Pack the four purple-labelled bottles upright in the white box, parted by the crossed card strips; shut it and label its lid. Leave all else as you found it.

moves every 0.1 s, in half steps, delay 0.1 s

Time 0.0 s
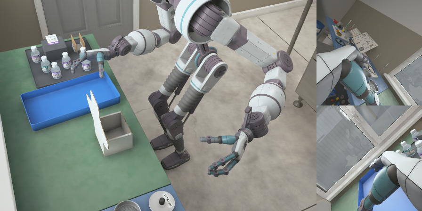C547 R423775556484522404401491514119t521486652i530630654m506630655e528801687 L556758429403519487488506599119t521513652i530370654m506370654e654757565

hold
E491498
E468493
E435485
E401477
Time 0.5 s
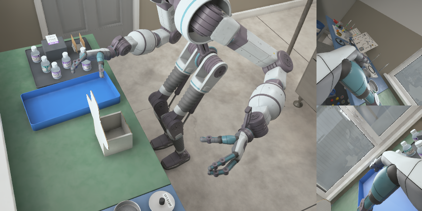C547 R423775556484522404401491514119t521486652i530630654m506630655e528801687 L556758429403519487488506599119t521513652i530370654m506370654e654757565

E376471
E362468
E363468
E378472
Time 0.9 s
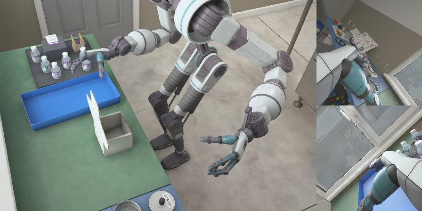C547 R423775556484522404401491514119t521486652i530630654m506630655e528801687 L556758429403519487488506599119t521513652i530370654m506370654e654757565

E405478
E441486
hold
hold
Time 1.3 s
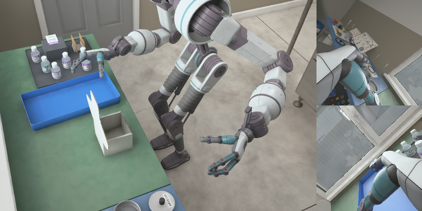C547 R423775556484522404401491514119t521486652i530630654m506630655e528801687 L556758429403519487488506599119t521513652i530370654m506370654e654757565

hold
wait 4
Li499500500m500506500
Li496500500m500535495
Li494500499m501565470
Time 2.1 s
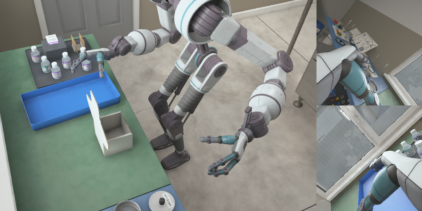C547 R423775556484522404401491514119t521486652i530630654m506630655e528801687 L556758429403519487488506599119t521514652i530370654m506371654e654757565

Li493500499m502561449
Lm503534449
Lm502511470
hold
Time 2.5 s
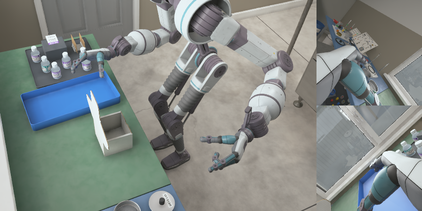C547 R423775556484522404401491514119t521486652i530630654m506630655e528801687 L556758429403519487488506599086t521514652i522371653m508443605e654757565

Lm500501496
hold
hold
R497486497t500502501i500498501m500497500 L500498500t500497501i500510502
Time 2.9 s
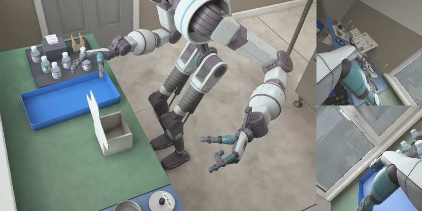C547 R423775556484522404401491514119t521486652i530630654m506630655e528801687 L556758429403519487488506599085t521514652i521371653m508446593e654757565

R496470493t500506501i500494501m500494500 L500494500t500494501i500513502
R494464490t500509501i500491501m500491500 Lt500491501i500514501
R494468492t500510501i500490500m500490500 Lt500490500i500511500
R497480495t500510500i500491500m500489500 Lt500490500i500510500
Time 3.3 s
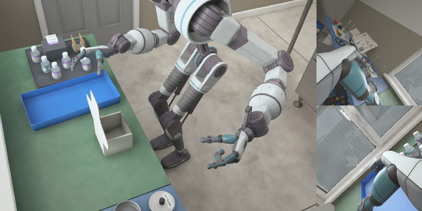C547 R421769555484522404401491514107t522494653i530621655m506622654e525803685 L556757429403519487488506599069t522506653i521386654m508446593e654757565

Rt500510500i500491500m500489500 Lt500490500i500510500
Rt500510500i500490500m500489500 Lt500490500i500511500
Rt500510500i500489500m500490500 Lt500489500i500511500
Rt500511500i500489500m500490500 Lt500489500i500511500
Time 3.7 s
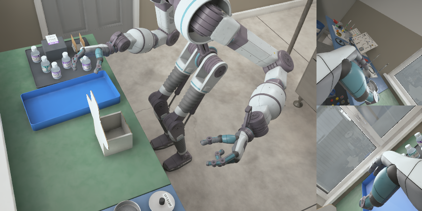C547 R421768554484522404401491514080t522507653i530608655m506608654e523803684 L556757429403519487488506599049t522493653i522400654m508446593e654757565

Rt500510500i500490500m500490500 Lt500489500i501510500
Rt500509500i500490500m500489500 Lt500489500i501505500 B499501500
Rt500509500i500490500m500489500 Lt500490500i501504500 B492506501
Rt500509500i500489500m500489500 Lt500490500i500504500 B481513502
